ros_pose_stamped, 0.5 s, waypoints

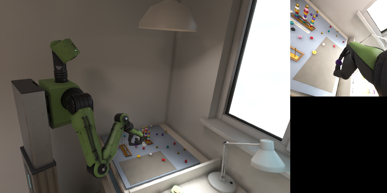R 375 -267 949, -10 -13 -99, 93 -36 -5, 8, tips 18 30 107, 18 62 109, 6 44 67, -10 41 59. Base. Camera -273 -957 1624, 67 66 -33, 72 -69 7
pose: {position: {x: 0.3751, y: -0.2670, z: 0.9489}, orientation: {x: 0.821, y: 0.565, z: -0.077, w: 0.024}}
gripper: {position: 0.0084}
thumb: {thumb_x: 0.0179, thumb_y: 0.0296, thumb_z: 0.1065}
index: {index_x: 0.0176, index_y: 0.0625, index_z: 0.1087}
middle: {middle_x: 0.0061, middle_y: 0.0437, middle_z: 0.0666}
ring: {ring_x: -0.0100, ring_y: 0.0412, ring_z: 0.0593}
base: {forward: 0.0000, left: 0.0000, turn_left: 0.000}

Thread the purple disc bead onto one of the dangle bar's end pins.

pose: {position: {x: 0.3733, y: -0.2664, z: 0.9506}, orientation: {x: 0.829, y: 0.555, z: -0.071, w: 0.021}}
gripper: {position: 0.0048}
thumb: {thumb_x: 0.0177, thumb_y: 0.0311, thumb_z: 0.1055}
index: {index_x: 0.0184, index_y: 0.0578, index_z: 0.1068}
middle: {middle_x: 0.0061, middle_y: 0.0437, middle_z: 0.0674}
ring: {ring_x: -0.0100, ring_y: 0.0408, ring_z: 0.0600}
